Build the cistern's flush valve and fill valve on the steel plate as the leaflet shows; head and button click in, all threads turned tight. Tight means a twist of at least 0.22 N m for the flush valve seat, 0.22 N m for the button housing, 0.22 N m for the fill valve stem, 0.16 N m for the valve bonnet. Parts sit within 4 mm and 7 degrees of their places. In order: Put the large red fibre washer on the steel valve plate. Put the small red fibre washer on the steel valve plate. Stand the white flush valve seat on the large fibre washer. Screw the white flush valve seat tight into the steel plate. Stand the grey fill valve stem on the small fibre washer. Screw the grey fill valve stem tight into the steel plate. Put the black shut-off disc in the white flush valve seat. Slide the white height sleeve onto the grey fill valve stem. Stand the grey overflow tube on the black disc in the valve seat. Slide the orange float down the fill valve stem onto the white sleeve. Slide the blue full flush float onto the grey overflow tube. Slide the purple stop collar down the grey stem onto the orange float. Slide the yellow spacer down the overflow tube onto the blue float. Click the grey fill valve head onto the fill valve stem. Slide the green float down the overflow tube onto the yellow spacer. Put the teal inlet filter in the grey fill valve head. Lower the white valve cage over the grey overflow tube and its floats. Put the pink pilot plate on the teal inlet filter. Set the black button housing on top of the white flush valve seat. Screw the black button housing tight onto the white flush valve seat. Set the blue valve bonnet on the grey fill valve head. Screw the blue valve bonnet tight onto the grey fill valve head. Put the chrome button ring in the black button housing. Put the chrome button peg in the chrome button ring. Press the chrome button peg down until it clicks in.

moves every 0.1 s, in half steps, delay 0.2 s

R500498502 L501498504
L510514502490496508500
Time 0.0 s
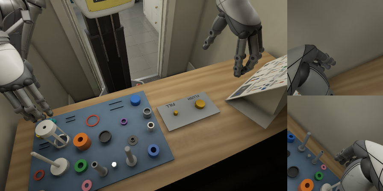C552 R425577312500600500551500414104t509490633i525612635m507613635r489613631e364595358 L547562330500600500449500586104t509510633i525388635m507387635r489387631e587531423

L525538500473490518500
L541566508456484530500
L549588520442482537500
R503496505 L543594543436482542500
L525588566436484542500
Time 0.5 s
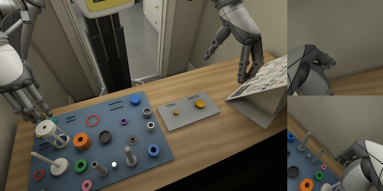C552 R424577312500600501551500414104t509490633i525612635m507613635r489613631e364595358 L552571329486597478442510581104t509510633i525388635m506387635r489387631e591542432

L506574586443484538500
L491560597452484536500
L485546597461484534500e426620643
L483536595466480531500e413606629
L488528592473476528500
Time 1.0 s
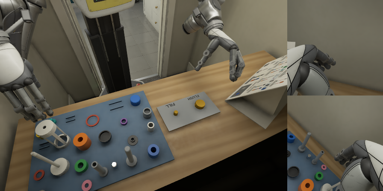C552 R425577312500600500551500414104t509490633i525612635m507613635r489613631e364595358 L554589348464564432424522561104t509510633i525388635m506387635r489387631e582585479

L497524590477472527500
L506522586483468527500
L516524584487462528500
L524528586490456524500e382554570
L532534588494452523500
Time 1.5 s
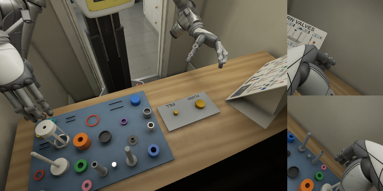C552 R425577312500600500551500414104t509490633i525612635m507613635r489613631e365595358 L555594370472542414407511536104t509510633i525388635m506387635r489387631e556605505

L535538593497450520500
L537542600502448519500e380526551
L536544607504446515500e383516548
L534546615506446510500e384508546
L529546618508448502500e387502542
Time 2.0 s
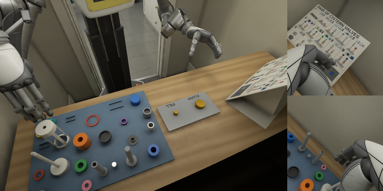C552 R425577312500600500551500414104t509490633i525612635m507613635r489613631e365595358 L565604394504539408400495493104t509510633i525388635m506387635r489387631e527613520

L523540615511454498500e398494539
L515530598510462494500e416488533
L508518578508472492500
L505510548506484493500
L503504523502492499500
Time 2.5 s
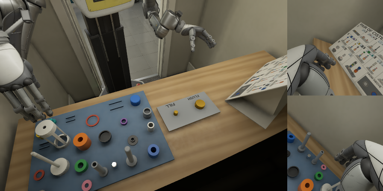C552 R425577312500600500551500414104t509490633i525612635m507613635r489613631e365595358 L571613418535545418408498460104t509510633i525388635m506387635r489387631e506611529

hold
hold
L500500502
hold
hold
L499500504
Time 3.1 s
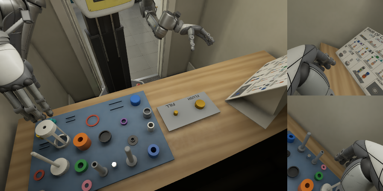C552 R425577312500600500551500414104t509490633i525612635m507613635r489613631e365595358 L572614423540546420411500455104t509510633i525388635m506387635r489387631e501610531

hold
hold
hold
B502505495
B507516483
L503500503 B513531468
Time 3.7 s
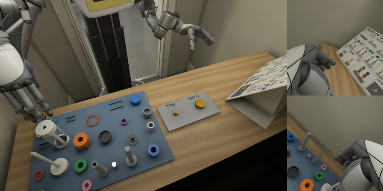C552 R424577312500600500550500414104t509490633i525612635m507613635r489613631e365595359 L572614423539546420410500456104t509510633i525388635m506387635r489387631e502610531

B519543456
B522549450
B522548451
B518541458
B512528471
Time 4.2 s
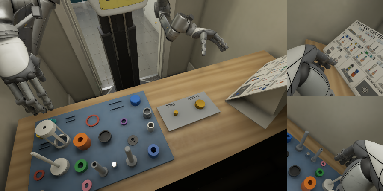C552 R426576318500600500539500408104t509490633i525612635m507613635r489613631e371595369 L587614408529546416405500468104t509510633i525388635m506387635r489387631e526610526

L492494502500500498500 B505512487
hold
L492496504
hold
hold
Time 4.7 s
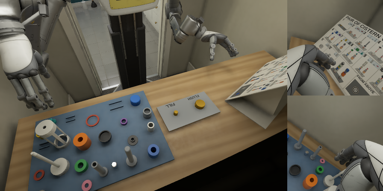C552 R424577321500600500532500405104t509490633i525612635m507613635r489613631e376595378 L591613400523546414403500474104t509510633i525388635m506387635r489387631e544610520

hold
hold
hold
hold
Ri499500500m500498500
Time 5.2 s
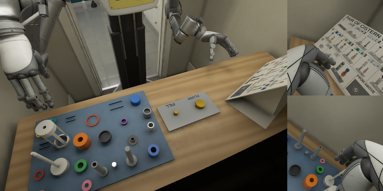C552 R425577320500600500533500405104t509490633i525612635m507613635r489613631e376595378 L592614400523546414403500474104t509510633i525388635m506387635r489387631e544610520

Ri497500500m499479498r499489501
Ri494500500m498453484r499455493
Ri493500500m500442458r500437468
Rm501459454r501447444
Rm502483468r502477450
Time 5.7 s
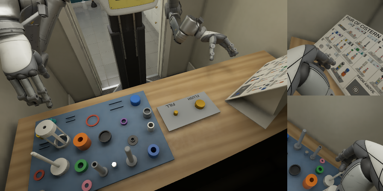C552 R425577320500600500532500405082t509490633i519612635m505564617r487567622e376595378 L592614400523546414403500474104t509510633i525388635m506387635r489387631e544610520

hold
Rm500499493
Rt500502501i499500500m500500495r500500498
R510516496500496500500t501506501i499496501e486498511
R525544487500488500500t501509501i499493501e465492527
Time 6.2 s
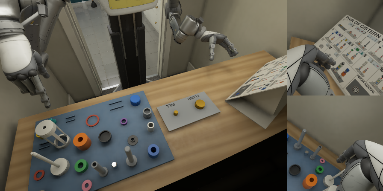C552 R425577320500600500532500405072t509490633i517610635m506547581r489544572e376595378 L592614400523546414403500474104t509510633i525388635m506387635r489387631e544610520

R535578481500484500500t501510500i500490500e454492540
R541606478500482500500i500490499e476514547
R537624485498478498500i500491498e496536560
R528630499498472498500t500502498i500491495
R507628524498466498500t501506499
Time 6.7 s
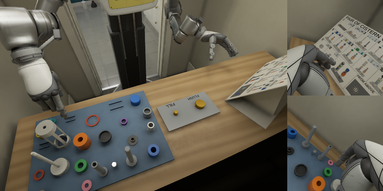C552 R433598315499600501545501411053t511502634i516596635m507547580r489543572e370597387 L592614400523546414403500474104t509510633i525388635m506387635r489387631e544610520

R484618549498460498500t502509496i500495495
R482602565498460498500t501506497i500497496
R498588564498462498500t501505495
R514572551498470498500t501504497i500499500
R521558531500480500500t501509499i501492499m500500498r500500498
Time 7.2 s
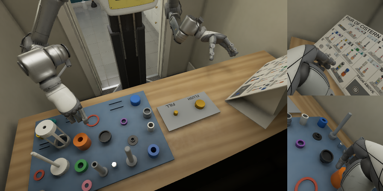C552 R432624325500600500569501428039t512511630i516587628m507547580r489543572e364600405 L592614400523546414403500474104t509510633i525388635m506387635r489387631e544610520

R517538517t500501499i500500499m500500499r501500500
R508518508t500502500i500498500
R502502504t500497498i500505501m500500501r500500501
Rt500499498
Ri500502500
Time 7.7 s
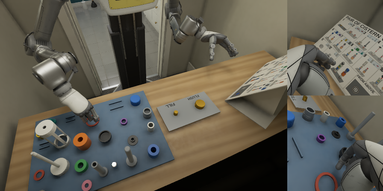C552 R436635330500600500578500437033t514516628i516584627m507547579r490543571e363602412 L592614400523546414403500474104t509510633i525388635m506387635r489387631e544610520

hold
hold
R502496502
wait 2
R500500502
R500510502498498500500e506506508
R500520502
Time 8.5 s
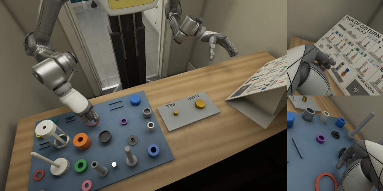C552 R436635330500600500577500437035t514515626i516586628m507547580r489543571e363602412 L592614400523546414403500474104t509510633i525388635m506387635r489387631e544610520

R500526502
R500528502
R502526502
R500524502
R500514502
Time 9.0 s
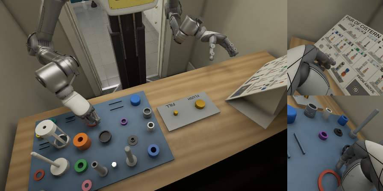C552 R436641330500600500578500438035t514515626i516586628m507547580r489543571e365604414 L592614400523546414403500474104t509510633i525388635m506387635r489387631e544610520

hold
R500502502500500500500
Ri500501500
Rt500502498i500499498
Rt501505496i500496496
R500500502t500504500i500496500m500500499r500500499
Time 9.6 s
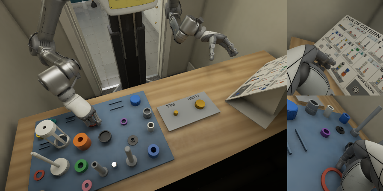C552 R436643330500600499578499437035t514515626i516586627m507547580r489543571e366604415 L592614400523546414403500474104t509510633i525388635m506387635r489387631e544610520

Rt500505501i501495501m500500497r500500497
Rt500504501i501495500m500500496
Rt500505500r500500497
Rm500500497r500501497
Rt500505499i500495499
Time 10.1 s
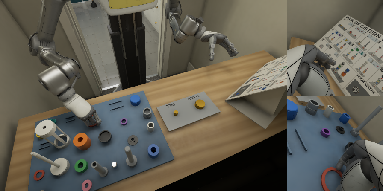C552 R436643330500600499578500437031t514518625i517583626m507547577r489543569e365604415 L592614400523546414403500474104t509510633i525388635m506387635r489387631e544610520

R500500502t500506499i500494499m500500497r500501498
R500494502t500507499m500500497r500501497
R502486502t500507499i501492498
R504474502500496500500t500508499m500501498r500501497
R508464500500492498500t500509499i501491498m500501498
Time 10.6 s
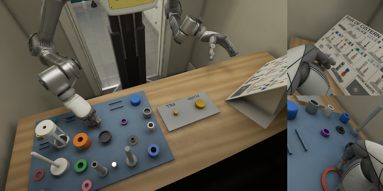C552 R436642331500600500578500437030t514519624i516583626m507547572r489545564e365604415 L592614400523546414403500474104t509510633i525388635m506387635r489387631e544610520

R524454501502484498500t500510498i501490498m500501497r500501498
R546446502502476498500t500510498
R576442501502466498500t500510498r500500499e517488419
R598446502504462498500t500510498m500500499r500500499e538492403
R616454504506458498500t500510498e556496396
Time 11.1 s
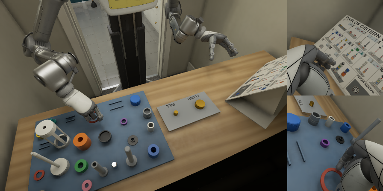C552 R443632331501600500586499448030t514519624i516583626m507548569r489546561e365600403 L592614400523546414403500474104t509510633i525388635m506387635r489387631e544610520

R624466509506458498500t500510498e570498397
R630478513504458498500t500510498e582502405
R632488515504458498500t500510498e591502413
R631496517504458498500t500510498e601502422
R631504519504460498500t500510498
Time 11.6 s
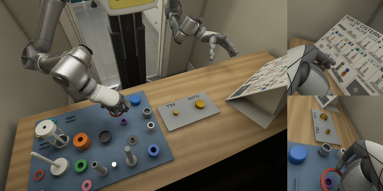C552 R473624332500600505598500482030t514519624i516583626m507548568r489546560e383600378 L592614400523546414403500474104t509510633i525388635m506387635r489387631e544610520

R629508521504462498500t500510498
R629510521504464498500t500510498
R629510523504462498500t500510498
R629508525502462500500t500510498e626484461
R629506525502462500500t500510498
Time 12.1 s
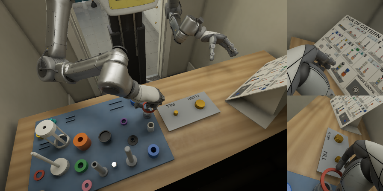C552 R506626337498600509599500517030t514519624i516583626m507548568r489546560e411598362 L592614400523546414403500474104t509510633i525388635m506387635r489387631e544610520

R629504527502464500500t500510498
R623502527504466500500t500510498
R615500526502466500500t500510498
R601500526502470498500t500510498
R589502523502474498500t500509498
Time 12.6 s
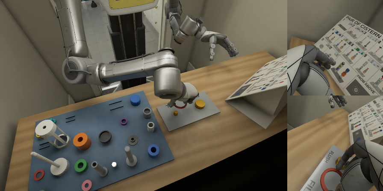C552 R538628343493599511588501548030t514519624i516583626m507548568r489546560e445589355 L592614400523546414403500474104t509510633i525388635m506387635r489387631e544610520

R571512519500480500500t500509498
R556522514500484500500t500510498
R532530509500490498500t500510498
R514528505t500510498
R504516502498498498500t500509498
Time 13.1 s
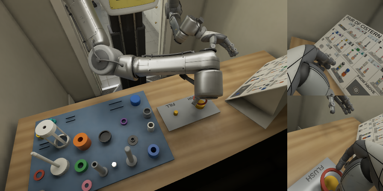C552 R558631348490599512576500565030t514519624i516583626m507548568r489546560e466581357 L592614400523546414403500474104t509510633i525388635m506387635r489387631e544610520

Rt500509498
Rt500509498
R498498502t500510498
Rt500510498
Rt500510498
R494498500t500509498
